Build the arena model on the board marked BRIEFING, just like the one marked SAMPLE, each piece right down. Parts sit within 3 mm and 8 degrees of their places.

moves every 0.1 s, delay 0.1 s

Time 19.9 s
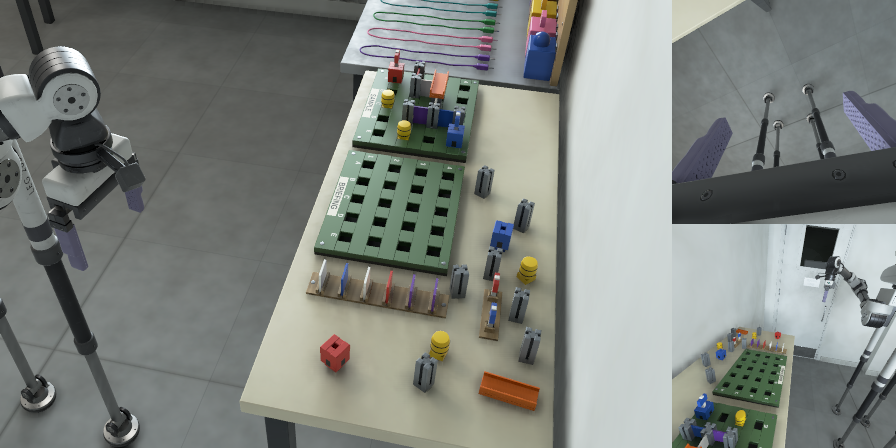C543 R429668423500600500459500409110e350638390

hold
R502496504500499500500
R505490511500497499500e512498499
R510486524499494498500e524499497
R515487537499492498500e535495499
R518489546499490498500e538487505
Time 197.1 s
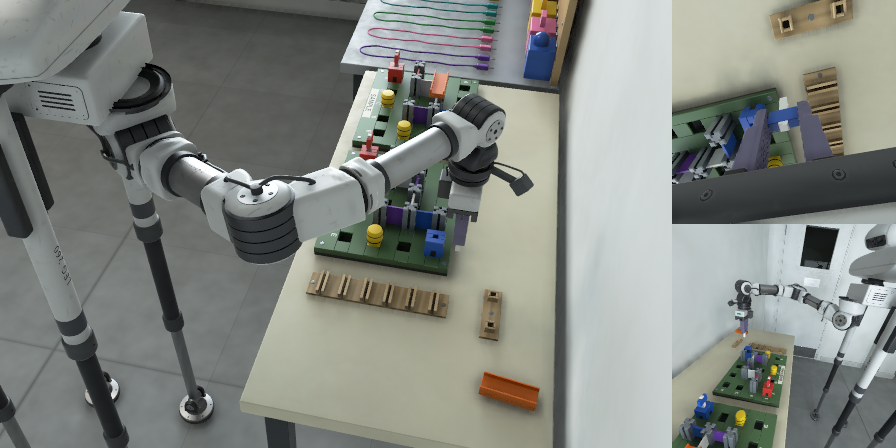C543 R553716477499600499477499403027e481659423

R483508536
R489510523501500500500
R495511510
R499508502
hold
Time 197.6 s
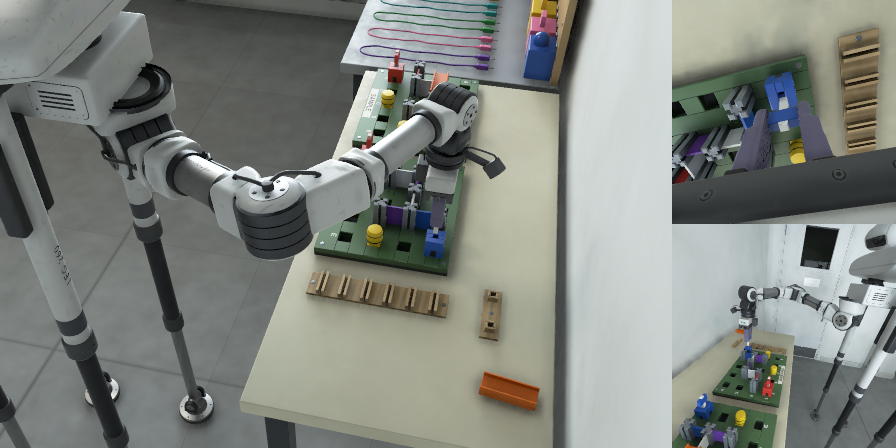C543 R548721488499600500478499403027e484661425

hold
R500500500
hold
R501503501
R502506501
R502507501
R501507500
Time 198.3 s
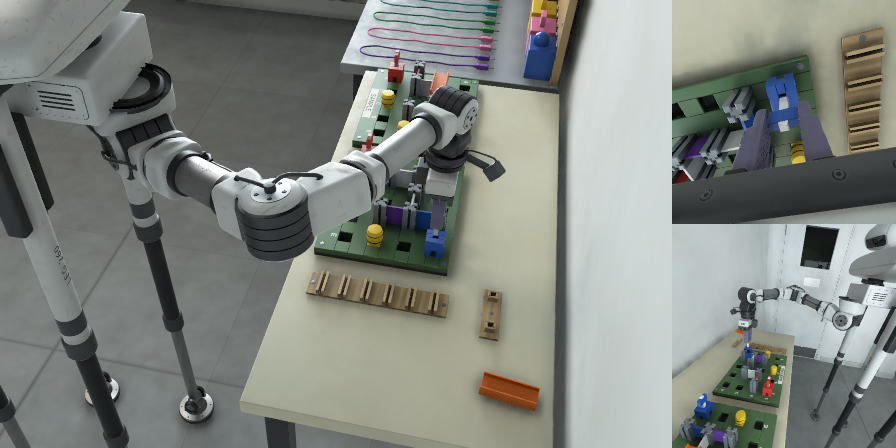C543 R548722488499600500478499403027e484662425

R500508500
R500509500
R500509500
R500507500
hold
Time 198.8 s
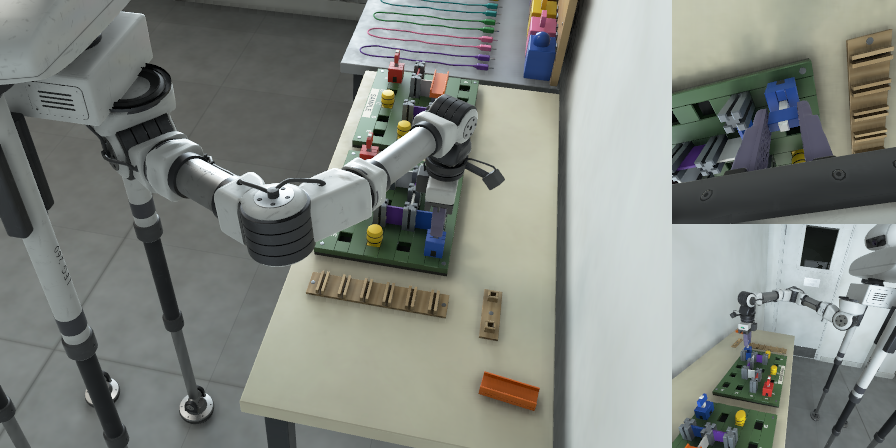C543 R548727488499600500478499402027e485664425

hold
R500500500
hold
hold
hold
R500500500500500500512
hold
R500501500
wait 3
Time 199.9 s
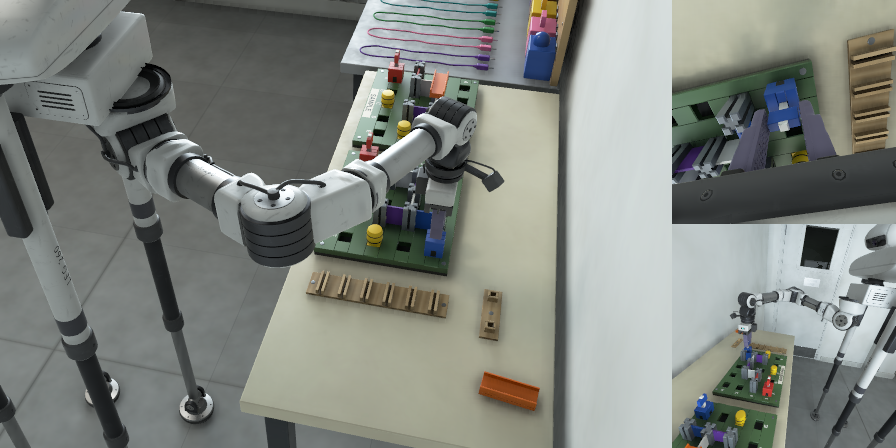C543 R548727488499600500478499402039e485664425

hold
hold
hold
R500499500
R500495500
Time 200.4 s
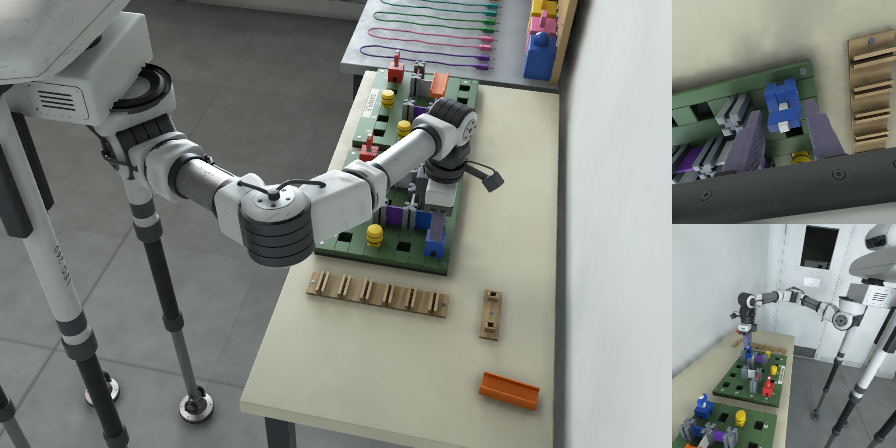C543 R548727488499600500478499402039e485664425

R500486500
R501479495
R504477484
R508479472500501500511
R512485460
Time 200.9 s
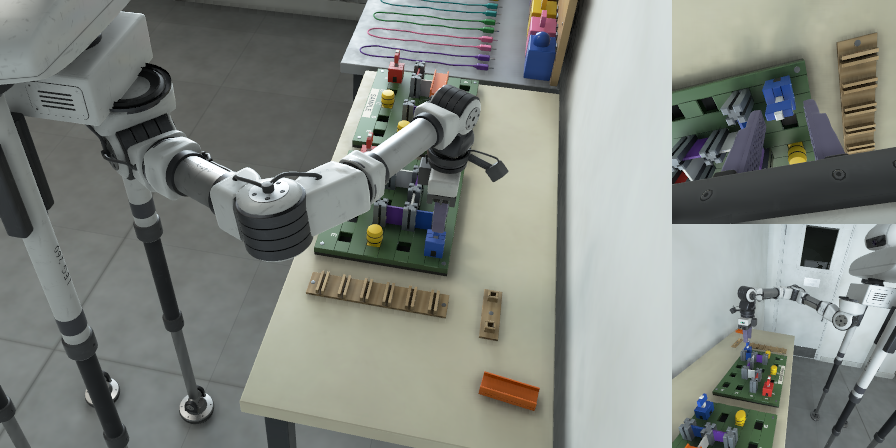C543 R550718484499600500478500403039e482660423

R515491453500502500500
R515496449
R515499449500502500500
R515500449
R515501449499502500500
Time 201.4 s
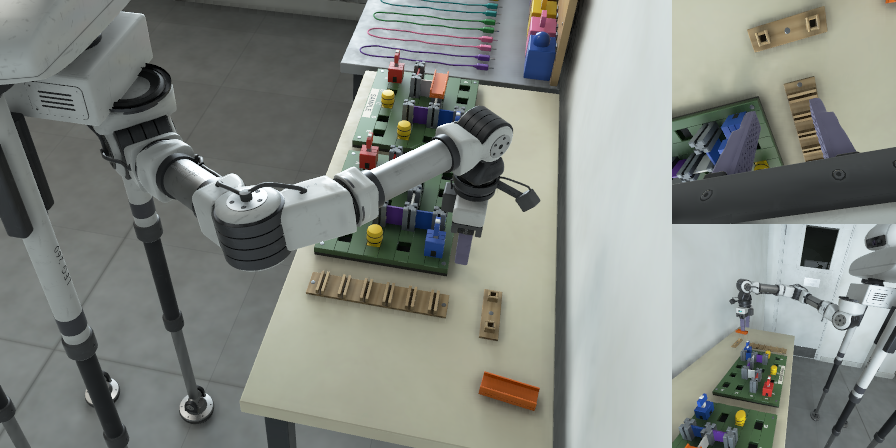C543 R558715458499600500474500403050e476661419

R515503450
R515506451500502499500
R515510451
R515515452499502500500
R514521455499502500500
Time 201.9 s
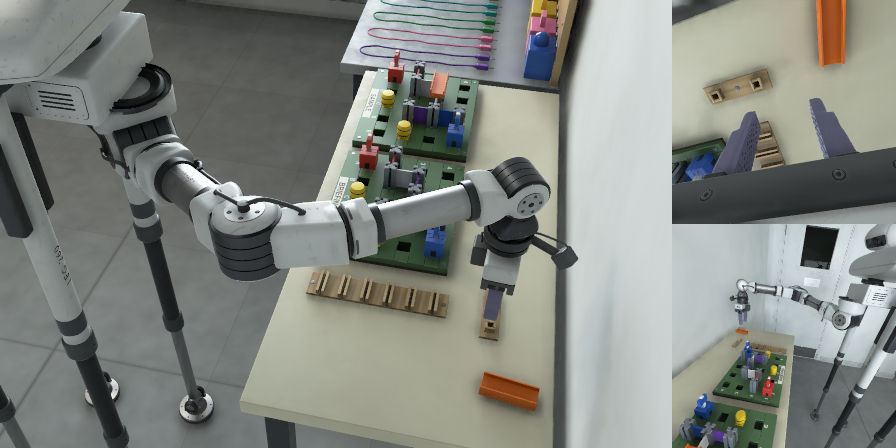C543 R566718431499600500472500404050e477665418

R513527460
R510533468500501499500
R507534478500501499500
R504526489499501500500
R502515497499501500500
